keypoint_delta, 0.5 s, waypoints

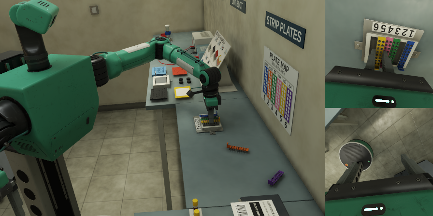R -371 445 396, 0 100 0, -42 0 -91, 110. L 161 654 1153, 0 100 0, 0 0 100, 16. Base. Camera 694, -4 45 89, 100 9 0

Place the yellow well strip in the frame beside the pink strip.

R499500500501500500501500500 L500506500500501496500501505 B500500500
